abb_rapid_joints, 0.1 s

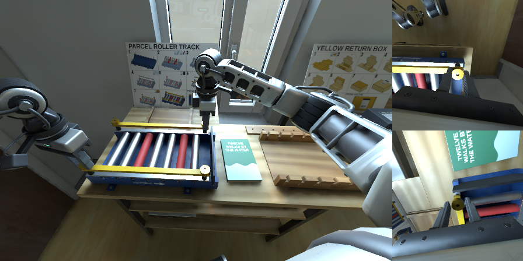R joints 70 33 -63 88 -108 104 154, 498 -175 100, 0 0 -100, -96 28 0, 35. L joints 104 49 -111 107 -84 77 -156, 432 210 101, 0 -1 -100, 52 85 0, 25. Torso joints 420. Base. Head -17 44. Camera 119 -25 448, 69 -21 -69, -29 -96 0
T_ROB_R: MoveAbsJ [69.8,33.2,-62.6,87.5,-108.0,104.5,154.3], vmax, fine, tool0;
T_ROB_R: g_MoveTo 34.7;
T_ROB_L: MoveAbsJ [104.5,48.7,-111.1,106.9,-83.6,77.1,-155.6], vmax, fine, tool0;
T_ROB_L: g_MoveTo 25.2;
Set_torso [420.1];
Set_base [0.0,0.0,0.0];
Set_head [-17.0,43.5];

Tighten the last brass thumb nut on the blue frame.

T_ROB_R: MoveAbsJ [71.2,33.7,-64.8,87.4,-106.5,103.3,129.7], vmax, fine, tool0;
T_ROB_R: g_MoveTo 41.7;
T_ROB_L: MoveAbsJ [106.2,48.2,-113.4,106.9,-82.8,76.5,-130.2], vmax, fine, tool0;
T_ROB_L: g_MoveTo 40.2;
